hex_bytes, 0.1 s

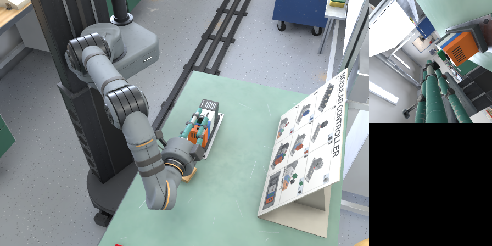R 24 784 745, 35 4 93, 4 100 -6, 28. Camera 934, -2 74 68, 100 3 0

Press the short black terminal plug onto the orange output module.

80083E7E780C80A820FFF
